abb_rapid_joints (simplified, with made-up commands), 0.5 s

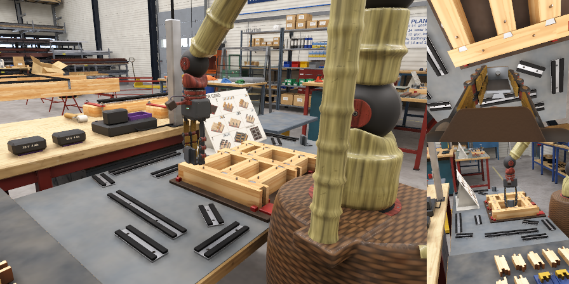R joints -15 -1 39 103 0 39 105, 478 121 140, 0 0 -100, -100 1 0, 49. Torso joints 204. Base. Camera -278 592 436, 78 -56 -27, -58 -82 0
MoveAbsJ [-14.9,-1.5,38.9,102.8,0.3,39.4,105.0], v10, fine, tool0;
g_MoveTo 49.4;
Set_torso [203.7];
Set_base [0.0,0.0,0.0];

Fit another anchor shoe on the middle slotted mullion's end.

MoveAbsJ [-2.0,-10.5,40.5,113.3,-0.2,36.8,122.8], v300, fine, tool0;
g_MoveTo 37.6;
Set_base [0.1,0.1,0.0];
